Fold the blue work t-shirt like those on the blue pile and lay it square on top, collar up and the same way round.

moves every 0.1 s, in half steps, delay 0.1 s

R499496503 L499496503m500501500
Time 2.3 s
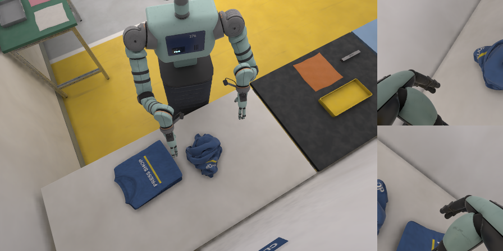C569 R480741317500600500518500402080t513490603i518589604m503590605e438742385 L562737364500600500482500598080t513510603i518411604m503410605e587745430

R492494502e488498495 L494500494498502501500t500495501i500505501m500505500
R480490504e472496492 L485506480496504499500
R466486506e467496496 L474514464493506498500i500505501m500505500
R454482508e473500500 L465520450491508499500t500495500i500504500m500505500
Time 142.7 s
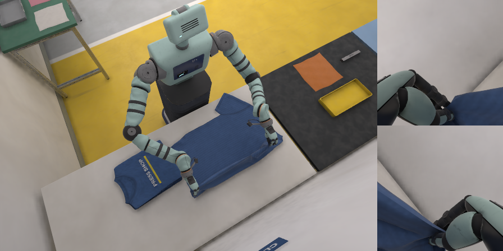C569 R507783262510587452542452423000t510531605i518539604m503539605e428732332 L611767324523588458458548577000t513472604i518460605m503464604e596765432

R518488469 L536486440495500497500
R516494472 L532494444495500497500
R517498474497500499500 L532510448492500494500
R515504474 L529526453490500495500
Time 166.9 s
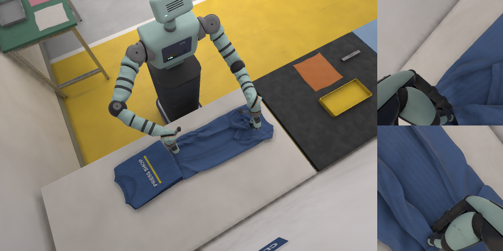C569 R475799330480591536544541420001t512529605i518542605m502543606e408726362 L595793360498600504453495588000t513473604i518464603m504464604e573761451

L503516497
hold
R499496504500500500500
hold
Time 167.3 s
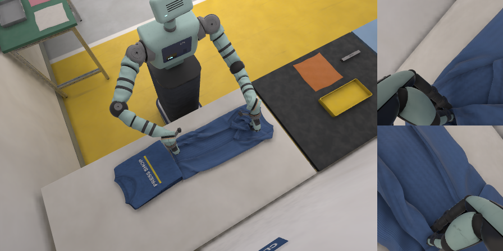C569 R475800329480591537544542420001t512529605i518542605m502543606e409726362 L596797358498600504453496588000t513473604i518464603m504464604e572761450

hold
hold
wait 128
R503498497 L500498500498498501500
R506500492 L503500497
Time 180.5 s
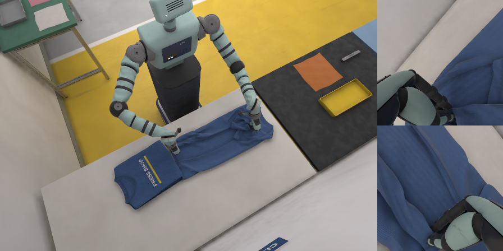C569 R475800329480591537543542420001t512529605i518542605m502543606e409726362 L596797358498600504453496588000t513473604i518464603m504464604e572761450

R506502492 L505500494
R505502490 L505500494499500498500
R505500490 L505500494
R506500492 L505500494
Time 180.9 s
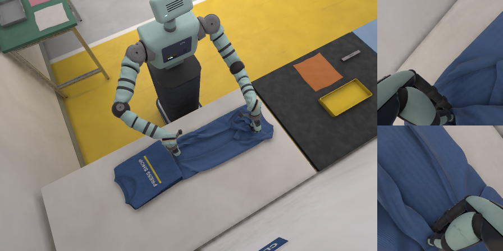C569 R476801327480591537543542420001t512529605i518542605m502543606e411728362 L598798356499600503452497588000t513473604i518464603m504464604e572760448

L501498497498498501500
hold
L499496503500500500500
hold
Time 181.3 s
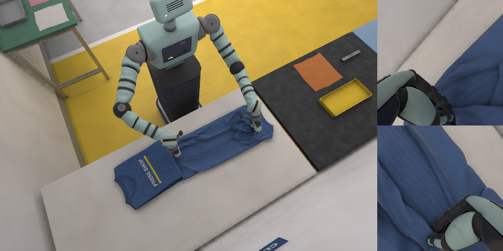C569 R477801326480591537544542420001t512529605i518542605m502543606e413728362 L598799355498600502451497587000t513473604i518464603m504464604e572759447

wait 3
R501496502
hold
hold
Rm503488494 Lt503471487i497516490
Rt503523490i499489494m502495496 Lt502479492i499507496m500499498
Rt501503498i500507500m501509500 Lt500497499i500488502m499487502
Rt501488500i500518501m502519500 Lt500511501i501478503m500474502
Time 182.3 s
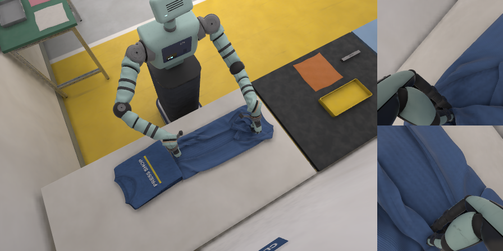C569 R477801326480591537544542420001t512529605i519543605m502544606e413728362 L598798355498600503452497588000t513473604i516462604m504462604e572759447

Rt500484500i500520500m501517500 Lt500515501i502475501m500476501
Rt500483500i499517499m501514499 Lt500514501i502481500m500485500
Rt500492499i499508499 Lt500506500i501491499m500493499
Rt500498500m500503500
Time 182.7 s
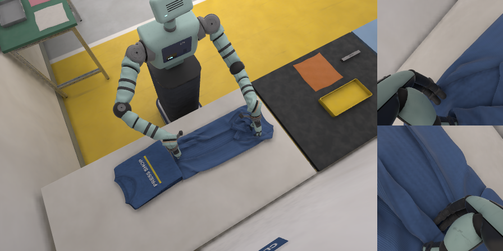C569 R477801326480591537544542420034t513515604i518563605m503562605e413728362 L598798355498600503452497587034t513485605i518437605m503438605e572759447

Lm500499500
Ri500499500
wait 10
R501486497 L501484502
R505474494497500499500 L501470502
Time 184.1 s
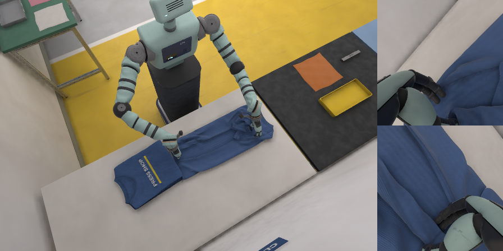C569 R477801326480591537544542420036t513515605i518563605m503564605e413728362 L598798355498600503452497587036t513485605i518436605m503436605e572759447

R506460492495500497500 L501456502
R506452492493500498500 L501448502
R503446497492500494500 L499444503500504500500
R498442501489500493500 L496444508500506500500
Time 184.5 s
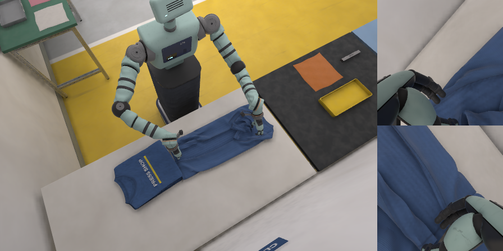C569 R478794323481592534544539419036t513515605i518563605m503564605e412725361 L598790355498600502452497587036t513485605i518436605m503436605e573757446

R495442504487500493500 L495444516499508498500
R491442505487500493500 L493446523499508498500
R488444508487500492500 L489448531498508501500
R486446509487500492500 L487450538498510501500
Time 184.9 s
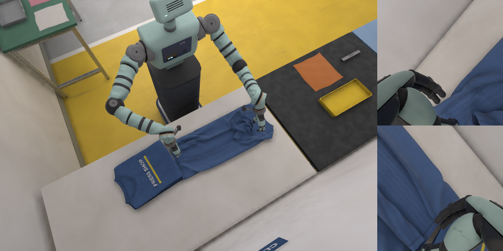C569 R477782323486596525546529416036t513515605i518563605m503564605e406718362 L597779358500600502457498590036t513485605i518436605m503436605e575756448

R483446512487500493500 L484452547500510500500
R480446515487500493500 L481456552500508500500
R476448516487500493500 L482460554498508501500
R476454518490500495500 L482466554498508501500
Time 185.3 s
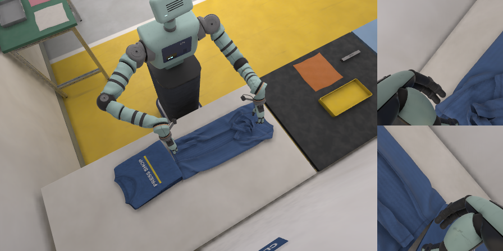C569 R474771325492599515547517414036t513515605i518563605m503564605e397712365 L594769367500600501463499593036t513485605i518436605m503436605e578758454

R480464517492500494500 L484474547500506500500
R483474514494500495500 L489480537500504500500
R490486507 L492490521
hold
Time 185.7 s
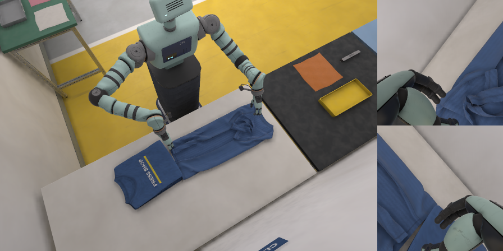C569 R469763328496600508548509413036t513515605i518563605m503564605e390708369 L591763377501600499467501595036t513485605i518436605m503436605e581761460

hold
hold
R516500503 L507500502
R535506504497500499500 L516504503500498500500
